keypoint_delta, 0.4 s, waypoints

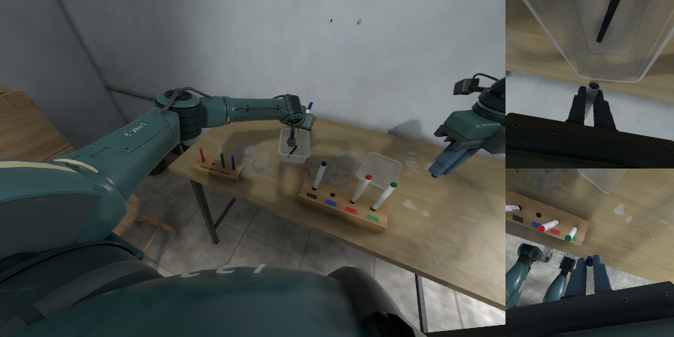R 386 273 266, 0 100 -1, 99 0 13, 12. L 186 401 622, 38 67 64, -86 1 51, 13. Base. Camera 496, 0 72 70, 100 0 0

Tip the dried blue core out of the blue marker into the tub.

R500500500512500502488500499 L489548480530445525508446538 B500500500
